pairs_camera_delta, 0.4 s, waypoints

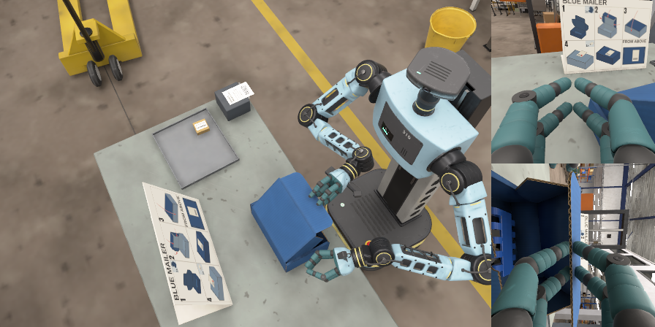R 234 119 1445, -77 60 -22, -12 -47 -88, 0, tips 19 -8 130, 19 6 130, -19 8 130, -19 -6 131. L 205 331 1365, -93 29 24, -16 -87 46, 3, tips 18 9 131, 19 -10 131, -19 -8 131, -19 8 131. Base. Camera 1530, -7 -49 -87

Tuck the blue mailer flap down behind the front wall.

R: position x=-1 y=+0 z=+0 rotation rx=+0.0 ry=+0.0 rz=-0.2 thumb thumb_x=+0 thumb_y=+12 thumb_z=-6 index index_x=+0 index_y=-21 index_z=-12 middle middle_x=+0 middle_y=-19 middle_z=-10 ring ring_x=+0 ring_y=+20 ring_z=-12 | L: position x=-74 y=-44 z=+3 rotation rx=+19.1 ry=+24.4 rz=-8.0 grip=-3 thumb thumb_x=+0 thumb_y=-3 thumb_z=-1 index index_x=+0 index_y=+5 index_z=-1 middle middle_x=+0 middle_y=+5 middle_z=-1 ring ring_x=+0 ring_y=-6 ring_z=-1 | base forward=+0 left=+0 turn_left=+0.0
